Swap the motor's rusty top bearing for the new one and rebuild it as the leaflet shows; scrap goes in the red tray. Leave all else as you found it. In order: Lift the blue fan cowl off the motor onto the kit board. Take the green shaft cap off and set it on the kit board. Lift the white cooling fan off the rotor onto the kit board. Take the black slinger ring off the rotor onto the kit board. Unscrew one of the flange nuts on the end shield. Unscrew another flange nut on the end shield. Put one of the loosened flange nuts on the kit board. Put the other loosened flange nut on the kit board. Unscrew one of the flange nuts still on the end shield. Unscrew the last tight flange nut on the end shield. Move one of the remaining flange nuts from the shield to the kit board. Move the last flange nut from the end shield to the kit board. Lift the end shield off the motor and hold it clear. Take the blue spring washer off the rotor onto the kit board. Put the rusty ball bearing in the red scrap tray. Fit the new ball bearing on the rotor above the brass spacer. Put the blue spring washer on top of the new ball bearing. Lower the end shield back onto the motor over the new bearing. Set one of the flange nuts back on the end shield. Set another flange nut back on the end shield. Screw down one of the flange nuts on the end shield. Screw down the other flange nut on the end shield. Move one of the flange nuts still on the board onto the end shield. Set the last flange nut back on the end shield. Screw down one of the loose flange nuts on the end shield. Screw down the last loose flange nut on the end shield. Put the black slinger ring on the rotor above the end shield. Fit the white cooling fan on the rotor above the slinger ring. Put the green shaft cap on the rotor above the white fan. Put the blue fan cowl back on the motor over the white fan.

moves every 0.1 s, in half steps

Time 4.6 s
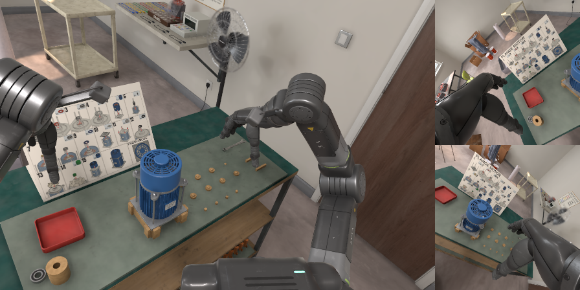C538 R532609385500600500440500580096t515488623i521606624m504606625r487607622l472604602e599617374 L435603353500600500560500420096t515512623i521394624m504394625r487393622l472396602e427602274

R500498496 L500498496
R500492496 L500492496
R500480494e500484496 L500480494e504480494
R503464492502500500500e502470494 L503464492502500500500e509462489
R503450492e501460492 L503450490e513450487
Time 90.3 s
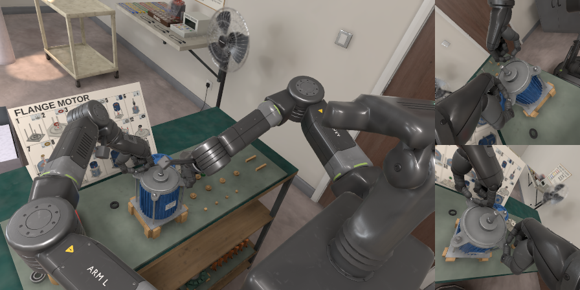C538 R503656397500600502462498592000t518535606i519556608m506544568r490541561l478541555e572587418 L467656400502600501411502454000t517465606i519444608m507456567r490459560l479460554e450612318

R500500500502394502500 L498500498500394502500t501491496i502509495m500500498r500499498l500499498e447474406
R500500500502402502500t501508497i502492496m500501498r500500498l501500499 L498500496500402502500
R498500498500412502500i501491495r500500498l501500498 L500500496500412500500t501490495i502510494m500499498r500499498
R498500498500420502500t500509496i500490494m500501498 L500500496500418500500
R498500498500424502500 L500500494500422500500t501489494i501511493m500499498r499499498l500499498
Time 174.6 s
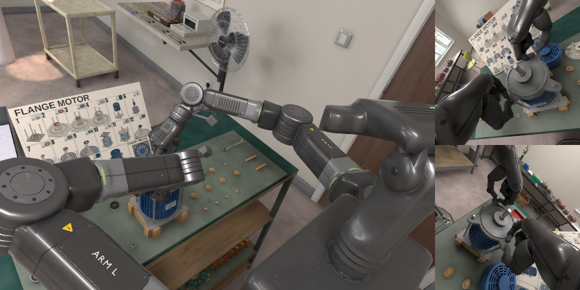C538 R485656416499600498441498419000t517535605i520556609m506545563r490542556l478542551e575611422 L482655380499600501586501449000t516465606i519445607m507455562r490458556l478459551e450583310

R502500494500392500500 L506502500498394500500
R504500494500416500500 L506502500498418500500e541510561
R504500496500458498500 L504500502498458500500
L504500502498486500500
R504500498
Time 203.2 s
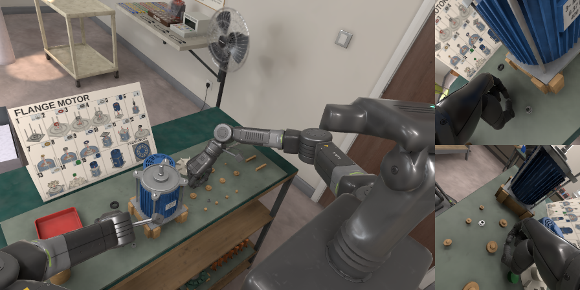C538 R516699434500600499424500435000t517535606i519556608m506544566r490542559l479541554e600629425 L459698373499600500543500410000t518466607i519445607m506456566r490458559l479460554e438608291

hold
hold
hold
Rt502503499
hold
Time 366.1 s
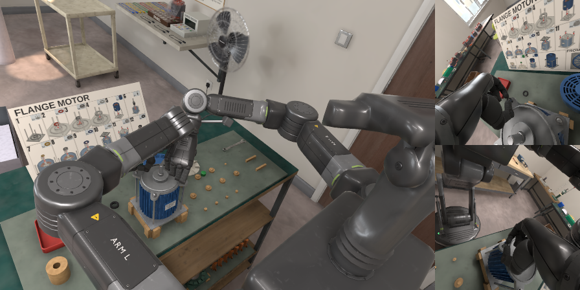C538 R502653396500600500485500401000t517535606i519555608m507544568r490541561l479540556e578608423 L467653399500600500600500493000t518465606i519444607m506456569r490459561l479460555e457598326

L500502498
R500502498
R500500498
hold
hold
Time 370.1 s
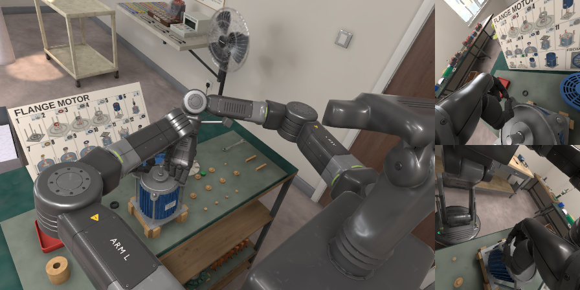C538 R501653396500600500485500401000t517535606i519555608m507544568r490541561l479540556e578608423 L467653399500600500600500493000t518465606i519444608m506456569r490459561l479460555e457599326

R500500498
hold
R500502498
hold
hold
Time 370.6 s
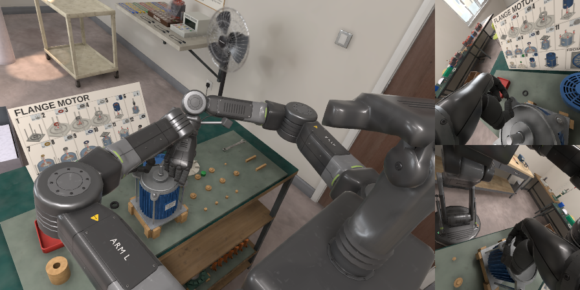C538 R501654396500600500485500401000t517535606i519555608m507544568r490541561l479540556e577609423 L467653399500600500600500493000t518465606i519444608m506456569r490459561l479460555e457599326

R502498498
hold
hold
R500500498t500501500i500499499 L502500498t500499500i500502499
Rt501500500i500499500 L502502498t500499500i500501500
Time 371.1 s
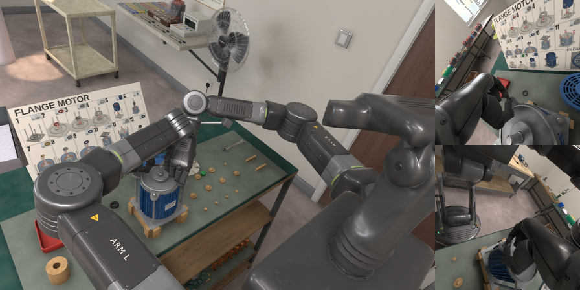C538 R501654396500600500485500401000t517535606i519555608m507544568r490541561l479540556e578609423 L467654399500600500600500493000t518465606i519444608m506457569r490459561l479460555e457599326

R502502498t500499500i500501500 Lt500501500i500499500
R502502498t500498500i500502500 L500502498t500503500i500498500
R502504498t500497500i500503500 L500504498t500504500i500497500
R502506498t500497500i499505500m500500501r500500501 L500506498t500504500i499497500
Rt500499500i499506501 Lt500501500i499496500m500500501r500500501l500500501
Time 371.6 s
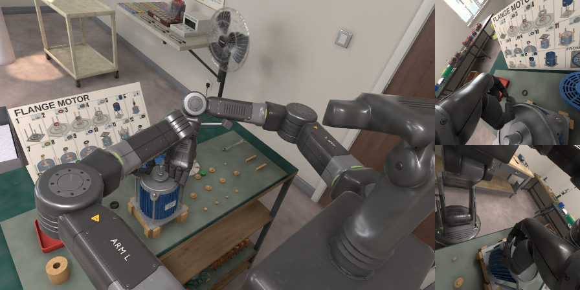C538 R502655396500600500485500401005t517531606i518558607m507544569r490541562l479540556e578609423 L467655399500600500600500493005t517468606i518441608m506457569r490459561l479460555e457600326

Ri499507501l500500501 Lm500500502r500500502l500500502
Rt500501500i500502500m500500502r500500502l500500502
Rm500500504 Lm500500502r500500502l500500502
Rr500500502l500500502 Lm500500502r500500502l500500502
Rt500505500i500495500m500500503r500500503l500499502 Lt500496501i501505500m500500504r500501503l500501503
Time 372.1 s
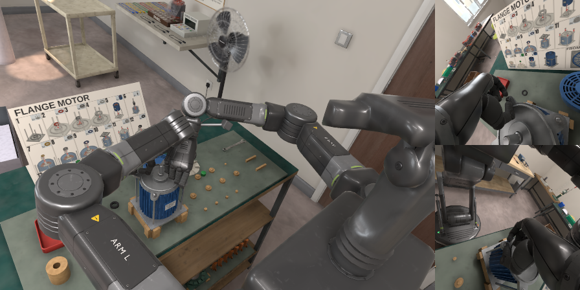C538 R502655396500600500485500401006t517532606i518562608m507544573r490541564l478540558e578610423 L467655399500600500600500493005t517467606i518438608m506457572r490459564l478460558e457600326

hold
Ri500495500 Lt500496500i501505500
Rt500497500i501495500 Li500505500
Ri500497500 Lt500500498i500502498
Rt501502498i501497498r500500499 Lt500499498i500503497m500500498r500500498l501500498
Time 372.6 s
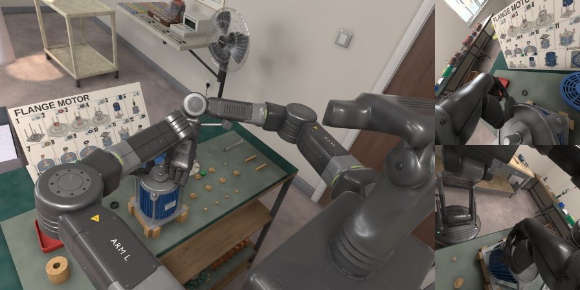C538 R502655396500600500485500401002t517533606i518556608m507543574r490541566l478539559e578610423 L467655399500600500600500493000t517464606i518443608m506457574r491460566l478461560e457600326

R502500500502526500500i501497497m500500498r500500497l501501498 L500500498500526500500t501497498i501505497m500500497r500500497
R502500502502574500500t501505498i501496497m500500497e563488517 L500500500500574500500m500500497l501500497
R502500502500606500500t500503499i500497499m500500497r500500497l501500497 L500498500500606500500t501496499m500500497r499500498
R502498502500614502500t500503499i500496498m500500497r500500497l500500498e587458515 L500500500500614500500t501495498i501505498m500500497r499499498l500500498e446498416
R502498500500606502500t500504499i501495498m500500497e566418503 L500500502502606500500t500494497i501506497m500500497r500499498l500499498
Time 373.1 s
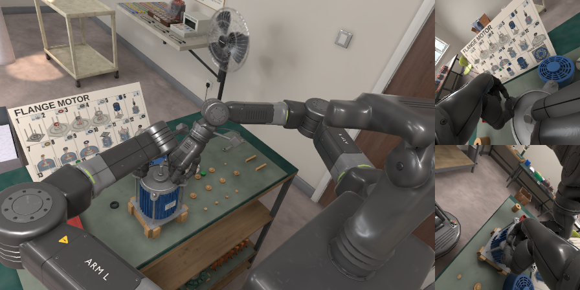C538 R501655397501600501424501435000t518535605i519556607m507544570r490541562l479539556e592605426 L466655399500600499571500430000t518465606i519444608m506457569r490460562l479461556e448599314

R504498500500590502500i501494497r500501498l500501498e541396491 L502500500502592500500m500500497r500499498
R502498500498576502500t501505498m500500498 L502500500500576498500
R504500500500570502500t501506497i501493496m500500498r500501498 L502500500500570498500t501492497i502508496m500499498r500499498l500499498e485500465
R504500500500568502500 L502500500500568500500
R504500498500568500500t501508497i502492495m500501498r499501498l500501499e489470491 L502500500502570500500t501491496i501509495m500499498r500499498l500499498
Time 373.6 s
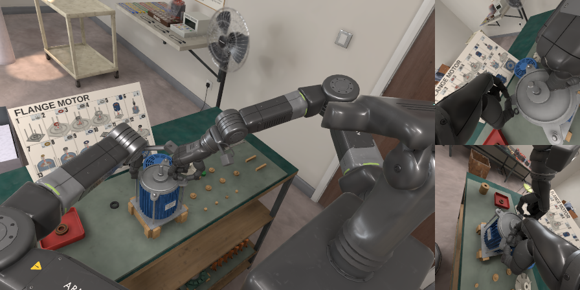C538 R502655397500600500400500496000t518535605i519556608m507544567r490542560l479540554e598585423 L466655400500600499512500401000t517464606i520444608m506456566r490458559l478459553e442600302

R504500498500570500500 L504500500502570500500
R504500498500572500500t501509497i502490495m500501498r500501498l500501498 L504500500500570500500t502490495i502510494m500500498r500499498l500500499
R504500498500578500500 L504500500500576500500
R504502498500582500500t501510495i501489493m500500498 L504500500500582500500e510532529
R504502496500588500500e427486480 L506502500500588500500i500511494m500500499r499499498l500499499
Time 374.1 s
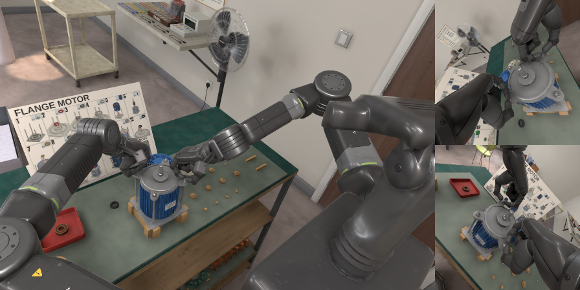C538 R503655398499600500420500560000t518535606i521556608m507545564r490543557l478541552e590582421 L466655400500600500447500415000t517464606i521444608m506456564r490457557l478459552e442607303

R504502496500596500500r499500499l500500499 L506502500500596500500
R502502496500604498500e400492466 L506502498500604500500
R502502496500608498500 L504502498500608500500
R502502496500610498500e405504458 L504502498500610500500
R504502494500586498500 L506502498500586500500
